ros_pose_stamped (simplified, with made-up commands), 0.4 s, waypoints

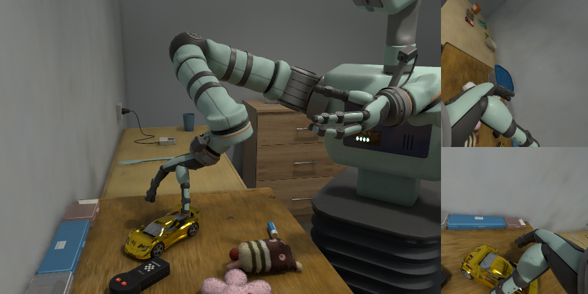R 504 -308 80, 39 -1 -92, -4 -100 -1, 81, tips 12 -11 103, 18 90 104, 4 89 106. L 450 -28 297, 41 -90 14, -87 -34 37, 81, tips 13 10 103, 18 -89 104, 3 -89 105. Camera 1019 190 397, -78 -56 -27, -58 81 0
right_pose: {position: {x: 0.5038, y: -0.3080, z: 0.0798}, orientation: {x: 0.980, y: -0.018, z: 0.198, w: 0.000}}
right_gripper: {position: 0.0806}
right_thumb: {thumb_x: 0.0125, thumb_y: -0.0110, thumb_z: 0.1028}
right_index: {index_x: 0.0178, index_y: 0.0896, index_z: 0.1040}
right_middle: {middle_x: 0.0035, middle_y: 0.0892, middle_z: 0.1056}
left_pose: {position: {x: 0.4503, y: -0.0281, z: 0.2969}, orientation: {x: 0.608, y: -0.242, z: 0.549, w: 0.520}}
left_gripper: {position: 0.0806}
left_thumb: {thumb_x: 0.0127, thumb_y: 0.0102, thumb_z: 0.1033}
left_index: {index_x: 0.0178, index_y: -0.0890, index_z: 0.1043}
left_middle: {middle_x: 0.0034, middle_y: -0.0894, middle_z: 0.1053}

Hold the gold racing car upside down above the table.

right_pose: {position: {x: 0.5118, y: -0.3086, z: 0.0581}, orientation: {x: 0.980, y: -0.018, z: 0.198, w: 0.000}}
right_thumb: {thumb_x: 0.0126, thumb_y: -0.0110, thumb_z: 0.1028}
right_index: {index_x: 0.0179, index_y: 0.0892, index_z: 0.1044}
right_middle: {middle_x: 0.0037, middle_y: 0.0889, middle_z: 0.1054}
left_pose: {position: {x: 0.4502, y: -0.0280, z: 0.2969}, orientation: {x: 0.607, y: -0.242, z: 0.549, w: 0.520}}
